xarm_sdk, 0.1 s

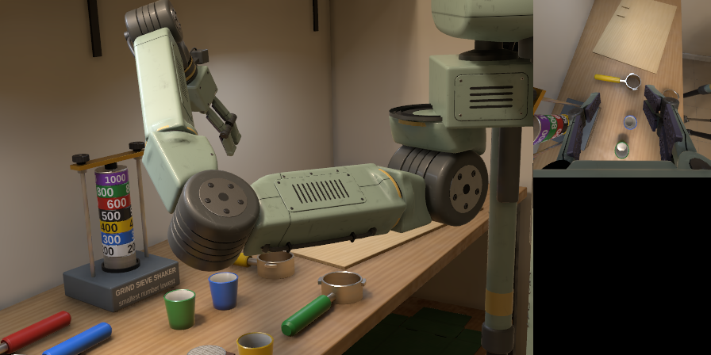R 585 -178 284, -19 -56 -80, -95 32 0, 69. Base. Camera 352 1058 509, 11 -97 -23, -99 -10 -5
arm.set_servo_cartesian([585.0, -178.1, 283.6, 179.8, -36.5, -108.6])
arm.set_gripper_position(491)
base.move(0.0, 0.0, 0.0)

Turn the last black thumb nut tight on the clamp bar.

finish()
